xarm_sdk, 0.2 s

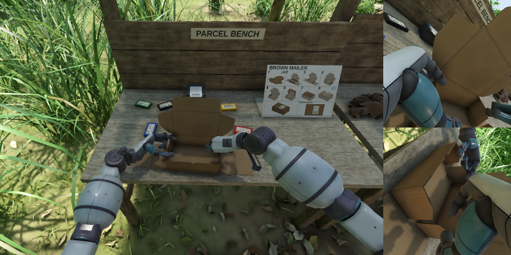R 653 -133 82, 60 -5 -80, 7 100 -1, 17, tips 24 32 133, 26 84 136, 9 55 93. L 658 95 81, -5 -98 -19, -100 5 0, 47, tips 21 -12 153, 21 -105 155, 9 -54 93. Base. Head 0 46. Camera 112 0 766, 70 0 -72, 0 -100 0
right.set_servo_cartesian([653.4, -133.1, 81.9, -179.3, 37.0, 176.5])
right.set_gripper_position(122)
right.move_thumb(24.2, 32.0, 133.4)
right.move_index(25.7, 84.4, 135.5)
right.move_middle(8.8, 54.6, 92.8)
left.set_servo_cartesian([658.1, 94.9, 80.7, -178.6, -79.2, -94.2])
left.set_gripper_position(338)
left.move_thumb(21.5, -11.9, 152.9)
left.move_index(21.4, -105.1, 154.9)
left.move_middle(8.8, -54.1, 92.9)
base.move(0.0, 0.0, 0.0)
head.move(0.0, 45.8)

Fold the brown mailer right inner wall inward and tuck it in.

right.set_servo_cartesian([648.4, -173.3, 77.9, -183.3, 26.8, 172.6])
right.move_thumb(24.3, 32.2, 133.4)
right.move_index(25.7, 83.6, 135.6)
right.move_middle(8.8, 54.2, 92.2)
left.set_servo_cartesian([654.9, 93.9, 66.6, -179.7, -79.8, -93.0])
left.set_gripper_position(383)
left.move_thumb(8.1, -6.5, 150.9)
left.move_index(18.1, -106.3, 154.0)
left.move_middle(8.9, -54.1, 93.0)
head.move(-0.1, 45.8)
